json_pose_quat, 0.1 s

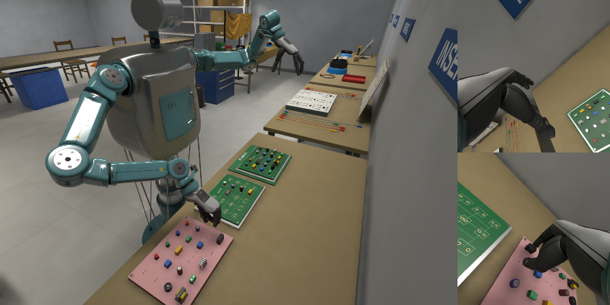R 445 -265 60, 4 0 -100, 100 -2 4, 11, tips 15 28 124, 15 66 126, 7 43 74. L 471 349 449, 0 0 -100, -100 0 0, 96, tips 15 12 123, 21 -106 124, 4 -106 125. Base. Camera 754 -714 682, -40 75 -53, 88 48 1
{"right": {"position": [0.445, -0.265, 0.060], "rotation": [0.011, 0.715, 0.699, 0.015], "gripper": 0.011, "thumb": [0.015, 0.028, 0.124], "index": [0.015, 0.066, 0.126], "middle": [0.007, 0.043, 0.074]}, "left": {"position": [0.471, 0.349, 0.449], "rotation": [0.001, -0.707, 0.707, -0.002], "gripper": 0.096, "thumb": [0.015, 0.012, 0.123], "index": [0.021, -0.106, 0.124], "middle": [0.004, -0.106, 0.125]}, "base": [0.000, 0.000, 0.000]}

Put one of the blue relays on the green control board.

{"right": {"position": [0.445, -0.313, 0.052], "rotation": [0.011, 0.714, 0.700, 0.015], "thumb": [0.014, 0.028, 0.124], "middle": [0.007, 0.043, 0.075]}, "left": {"position": [0.471, 0.349, 0.448], "rotation": [0.002, -0.707, 0.707, -0.002]}}
